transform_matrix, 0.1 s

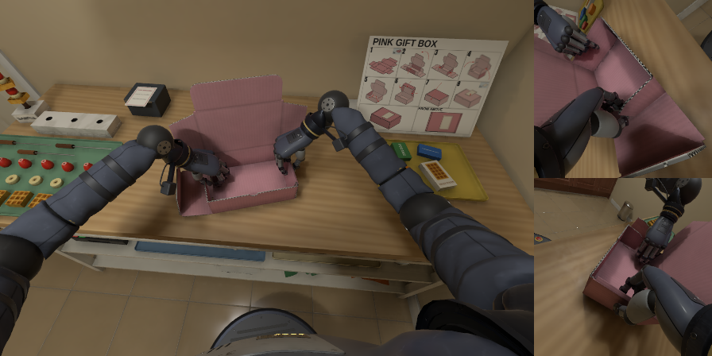R 535 -128 53, -3 1 -100, -8 100 1, 3, tips 17 30 123, 21 51 124, 7 45 62, -10 43 56, -22 42 50. L 544 111 27, 18 18 -97, -10 98 17, 12, tips 21 -54 117, 23 -72 124, 4 -88 125, -12 -89 121, -27 -84 111. Base. Head -8 54. Camera 122 -9 601, 58 -8 -81, -14 -99 0
right matrix: -0.996 -0.080 -0.030 0.535 -0.081 0.997 0.009 -0.128 0.030 0.011 -1.000 0.053; gripper: 0.003; thumb: 0.017 0.030 0.123; index: 0.021 0.051 0.124; middle: 0.007 0.045 0.062; ring: -0.010 0.043 0.056; little: -0.022 0.042 0.050
left matrix: -0.978 -0.097 0.184 0.544 -0.063 0.981 0.185 0.111 -0.198 0.169 -0.965 0.027; gripper: 0.012; thumb: 0.021 -0.054 0.117; index: 0.023 -0.072 0.124; middle: 0.004 -0.088 0.125; ring: -0.012 -0.089 0.121; little: -0.027 -0.084 0.111
base: 0.000 0.000 0.000
head: -0.140 0.944

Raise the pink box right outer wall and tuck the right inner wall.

right matrix: -0.996 -0.080 -0.031 0.535 -0.080 0.997 0.002 -0.131 0.031 0.004 -1.000 0.046; gripper: 0.000; thumb: 0.016 0.044 0.118; index: 0.020 0.036 0.117; middle: 0.007 0.045 0.063; ring: -0.010 0.044 0.056; little: -0.021 0.041 0.051
left matrix: -0.977 -0.107 0.185 0.521 -0.066 0.975 0.212 0.105 -0.203 0.194 -0.960 0.029; gripper: 0.009; index: 0.023 -0.073 0.124; middle: 0.004 -0.083 0.125; ring: -0.012 -0.083 0.121; little: -0.027 -0.082 0.111
